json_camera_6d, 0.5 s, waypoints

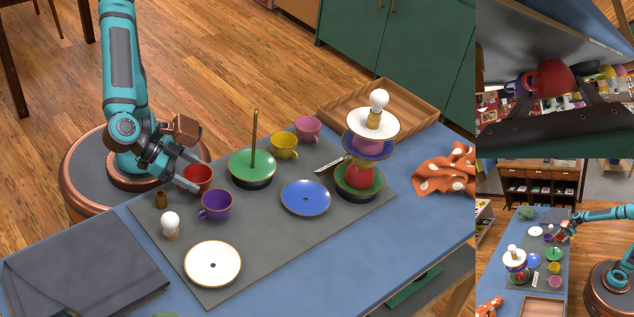R -103 46 1370, 84 49 25, 16 -66 74, 79. Camera 1022, 3 -74 -67
{"arm": {"position": [-0.103, 0.046, 1.370], "rotation": [-0.521, 0.575, 0.631, 0.165, -0.657, 0.735], "gripper": 0.079}}

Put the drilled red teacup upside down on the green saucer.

{"arm": {"position": [-0.102, 0.019, 1.345], "rotation": [-0.521, 0.575, 0.631, 0.165, -0.657, 0.735], "gripper": 0.069}}
